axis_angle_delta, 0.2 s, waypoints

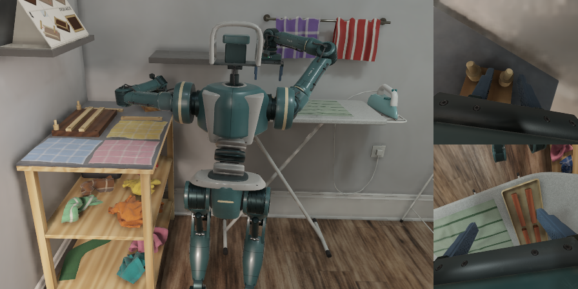R 389 -150 251, 0 0 -100, 0 100 0, 110. L 590 493 49, 67 37 -64, 47 -88 -1, 44. Base. Camera -1487 -74 660, 92 8 -39, 10 -99 3

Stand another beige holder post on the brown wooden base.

right position: 0.0 0.0 0.0
left position: 0.2 0.1 -0.2
base: 0.0 0.0 0.0
